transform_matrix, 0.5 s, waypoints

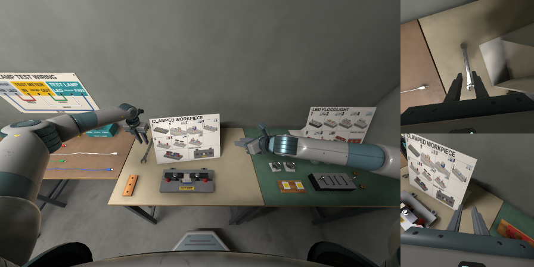R 579 -212 227, 62 36 -70, 50 -87 0, 28. L 683 371 96, 1 0 -100, -12 -99 0, 30. Base. Head 0 48. Camera 135 0 793, 67 0 -75, 0 -100 0
right matrix: 0.609 0.500 0.615 0.579 0.353 -0.866 0.355 -0.212 0.710 0.001 -0.704 0.227; gripper: 0.028
left matrix: 0.993 -0.115 0.007 0.683 -0.115 -0.993 -0.002 0.371 0.007 0.001 -1.000 0.096; gripper: 0.030
base: 0.000 0.000 0.000
head: -0.003 0.838

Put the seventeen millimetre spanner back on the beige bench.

right matrix: 0.610 0.500 0.615 0.579 0.352 -0.866 0.355 -0.212 0.710 0.000 -0.704 0.227
left matrix: 0.993 -0.115 -0.003 0.683 -0.115 -0.993 -0.002 0.371 -0.003 0.002 -1.000 0.118
